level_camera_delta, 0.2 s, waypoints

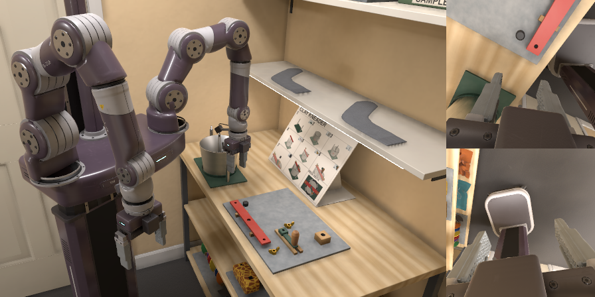R -181 623 689, 0 100 0, -63 0 -78, 94. L 59 714 1251, 0 100 0, -74 0 -67, 52. Base. Camera 882, 0 45 89, 100 -1 0

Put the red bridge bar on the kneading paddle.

R500500499500500500500 L515520455499512500500 B500500500
